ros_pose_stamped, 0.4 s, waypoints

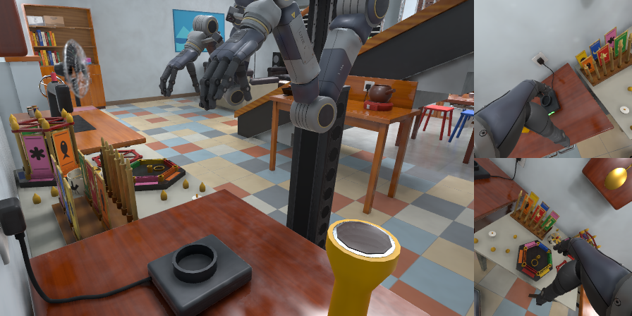R 350 -247 1030, 0 0 -100, 100 0 0, 96, tips 15 -12 123, 21 106 124, 4 106 125, -13 107 122, -28 104 102. L 485 152 1074, 0 0 -100, -100 0 0, 96, tips 15 12 123, 21 -106 124, 4 -106 125, -13 -107 122, -28 -104 102. Base. Camera 874 617 1181, -62 -69 -37, -75 66 1
right_pose: {position: {x: 0.3497, y: -0.2473, z: 1.0301}, orientation: {x: -0.707, y: -0.707, z: 0.001, w: 0.001}}
right_gripper: {position: 0.0960}
right_thumb: {thumb_x: 0.0149, thumb_y: -0.0120, thumb_z: 0.1231}
right_index: {index_x: 0.0211, index_y: 0.1056, index_z: 0.1242}
right_middle: {middle_x: 0.0039, middle_y: 0.1063, middle_z: 0.1253}
right_ring: {ring_x: -0.0126, ring_y: 0.1067, ring_z: 0.1216}
right_little: {little_x: -0.0282, little_y: 0.1043, little_z: 0.1022}
left_pose: {position: {x: 0.4853, y: 0.1516, z: 1.0738}, orientation: {x: 0.707, y: -0.707, z: -0.002, w: 0.001}}
left_gripper: {position: 0.0960}
left_thumb: {thumb_x: 0.0151, thumb_y: 0.0120, thumb_z: 0.1231}
left_index: {index_x: 0.0211, index_y: -0.1057, index_z: 0.1242}
left_middle: {middle_x: 0.0040, middle_y: -0.1062, middle_z: 0.1253}
left_ring: {ring_x: -0.0125, ring_y: -0.1069, ring_z: 0.1215}
left_little: {little_x: -0.0281, little_y: -0.1044, little_z: 0.1022}
base: {forward: 0.0000, left: 0.0000, turn_left: 0.000}

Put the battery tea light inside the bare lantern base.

right_pose: {position: {x: 0.3494, y: -0.2447, z: 1.0308}, orientation: {x: -0.707, y: -0.707, z: 0.001, w: 0.001}}
left_pose: {position: {x: 0.4850, y: 0.1541, z: 1.0737}, orientation: {x: 0.707, y: -0.707, z: -0.001, w: 0.001}}
base: {forward: 0.0156, left: 0.0883, turn_left: -0.037}
